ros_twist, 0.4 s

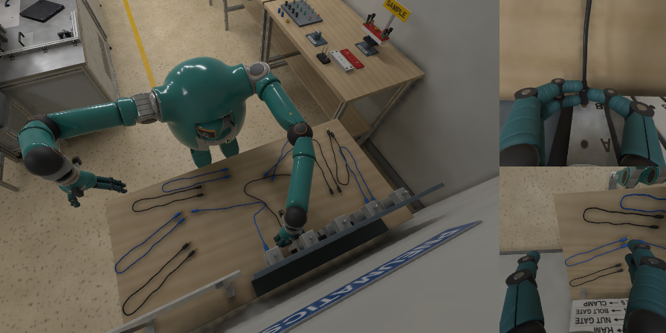R 314 -464 255, 0 0 -100, 0 100 0, 126, tips 0 -75 146, 12 74 147, -12 74 147. L 673 99 37, 15 0 -99, 2 100 0, 6, tips 0 14 129, 12 -8 129, -12 -10 130. Base. Camera 752 -124 974, -42 20 -88, 40 92 2

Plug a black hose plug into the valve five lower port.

right_twist: {linear: {x: 0.000, y: 0.000, z: 0.000}, angular: {x: 0.00, y: 0.00, z: 0.00}}
right_gripper: {position: 0.126}
right_thumb: {thumb_x: 0.000, thumb_y: 0.000, thumb_z: 0.000}
right_index: {index_x: 0.000, index_y: 0.000, index_z: 0.000}
right_middle: {middle_x: 0.000, middle_y: 0.000, middle_z: 0.000}
left_twist: {linear: {x: -0.020, y: 0.001, z: 0.005}, angular: {x: -0.01, y: -0.08, z: -0.01}}
left_gripper: {position: 0.000}
left_thumb: {thumb_x: 0.000, thumb_y: 0.000, thumb_z: 0.000}
left_index: {index_x: 0.000, index_y: 0.000, index_z: 0.000}
left_middle: {middle_x: 0.000, middle_y: 0.000, middle_z: 0.000}
cmd_vel: {linear: {x: -0.001, y: 0.000}, angular: {z: 0.000}}
